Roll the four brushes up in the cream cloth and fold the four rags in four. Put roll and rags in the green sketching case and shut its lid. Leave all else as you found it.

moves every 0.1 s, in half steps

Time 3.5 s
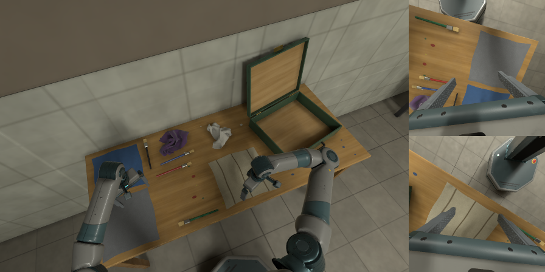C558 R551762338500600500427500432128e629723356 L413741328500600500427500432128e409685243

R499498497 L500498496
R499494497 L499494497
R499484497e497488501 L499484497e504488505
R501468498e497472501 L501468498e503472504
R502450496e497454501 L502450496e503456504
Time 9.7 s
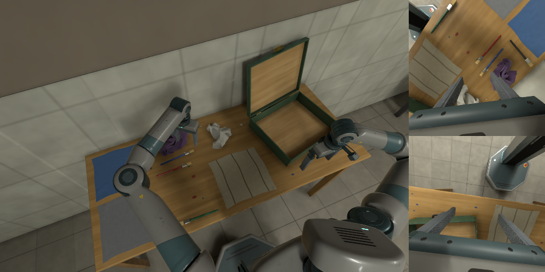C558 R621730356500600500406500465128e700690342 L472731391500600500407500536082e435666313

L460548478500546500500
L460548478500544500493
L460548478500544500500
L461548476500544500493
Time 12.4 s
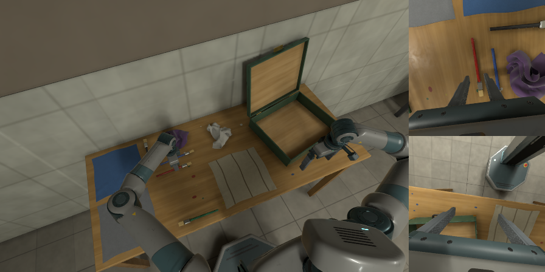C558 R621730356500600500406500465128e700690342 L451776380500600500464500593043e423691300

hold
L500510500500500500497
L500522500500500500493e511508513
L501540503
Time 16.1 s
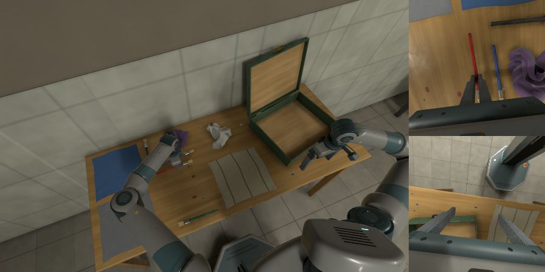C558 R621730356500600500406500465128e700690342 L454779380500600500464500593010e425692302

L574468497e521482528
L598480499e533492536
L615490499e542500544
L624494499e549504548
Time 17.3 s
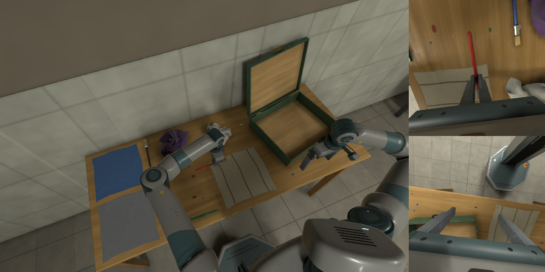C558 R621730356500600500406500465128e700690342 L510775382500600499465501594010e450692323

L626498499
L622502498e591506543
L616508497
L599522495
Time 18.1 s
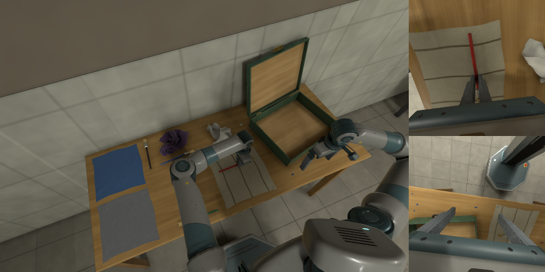C558 R621730356500600500406500465128e699691343 L542782381500600499465501594010e474698333

L514532496
L504524497
L502516496
hold
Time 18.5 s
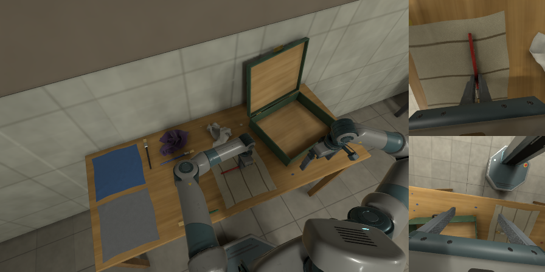C558 R621730356500600500406500465128e699691343 L544787381501600499465501594010e476701333

L499502497502500501500
hold
hold
hold
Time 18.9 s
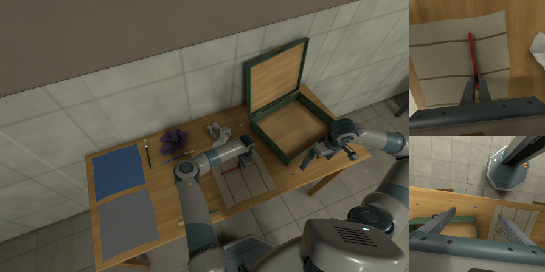C558 R621730356500600500406500465128e699691343 L544787381500600500465500594010e476702333

L499498497500500500508
L499500497500500500510
L499500497500500500505
hold
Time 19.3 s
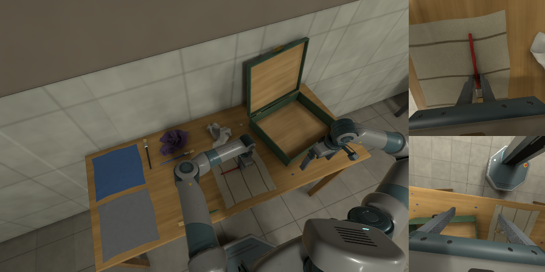C558 R621730356500600500406500465128e699691343 L544788381500600500465500594020e476702333

hold
L499498497500500500507
hold
hold
hold
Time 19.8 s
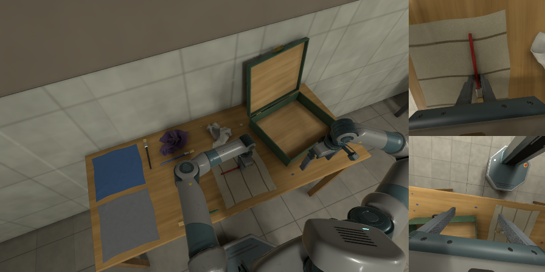C558 R621730356500600500406500465128e699691343 L544788381500600499465501594022e476702333

L498488499
L496476498
L495458497
L492446493
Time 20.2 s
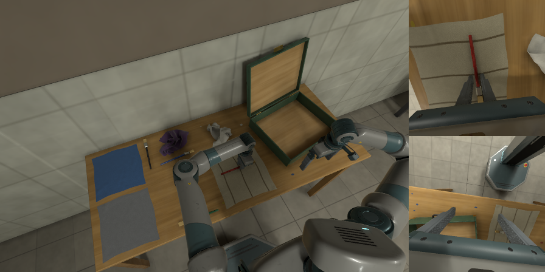C558 R621730356500600500406500465128e699691343 L544784381500600500465500594022e476700333

L483442481
L468448467500500500503e456468492
L448462444e431474480
L429474425e412478470
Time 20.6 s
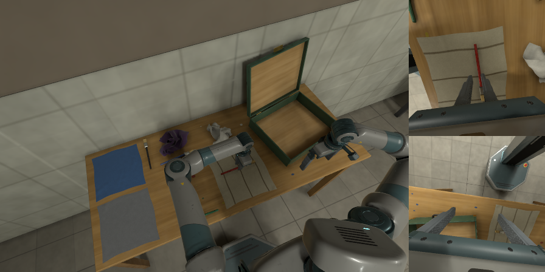C558 R621730356500600500406500465128e699690342 L539776375500600500465500594025e468695332

L418484409
L411488404498502499503
L411490401
L411492401
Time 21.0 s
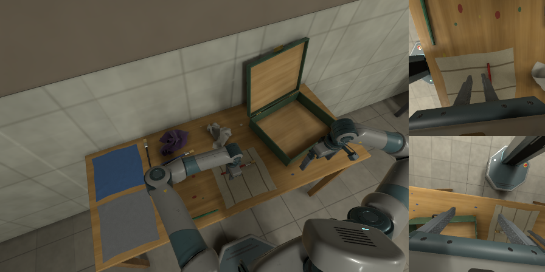C558 R621730356500600500406500465128e700691342 L524774360500600500466500594028e451693324

L411492401
L411492401497500501503
L409492400e409490425
L410492398e409484420
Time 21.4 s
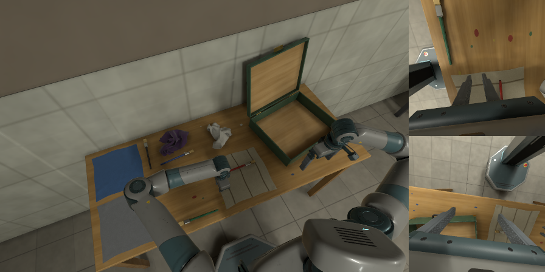C558 R621730356500600500406500465128e700690342 L510773344500600500466500594031e435692312

L409492400500502500500
L411492401500502500504
L411490401
L412492402
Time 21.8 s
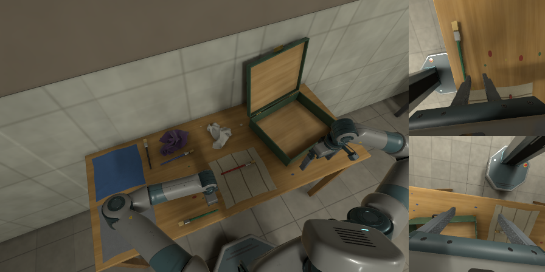C558 R621730356500600500406500465128e700691342 L495772327501600501467500594035e420690296

L417498406
L425506413
L439520428
L454532443
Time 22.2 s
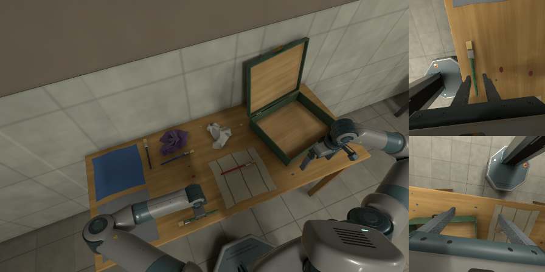C558 R621730356500600500406500465128e700691342 L483773314501600500467500594035e409689278

L469536460
L480530473
L490518485
hold
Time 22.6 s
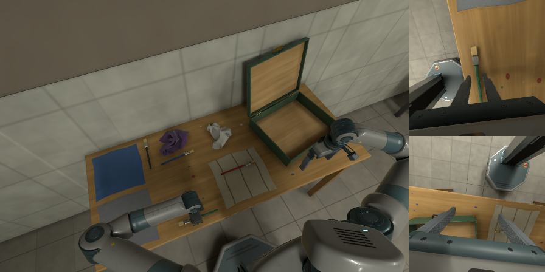C558 R621730356500600500406500465128e700691342 L480778310500600500467500594035e407692272

hold
hold
L498508499
L500520500500502500496
L499534502e507512508
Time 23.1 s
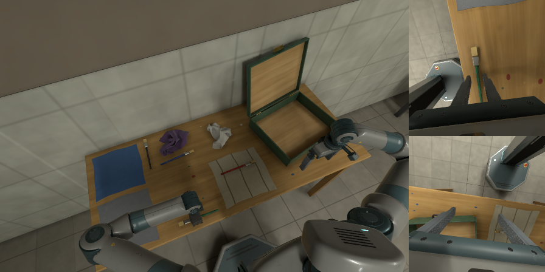C558 R621730356500600500406500465128e700691342 L480780310500600500467500594034e407693271

L501542503
L499542502500502500500
L500536500
L500526500
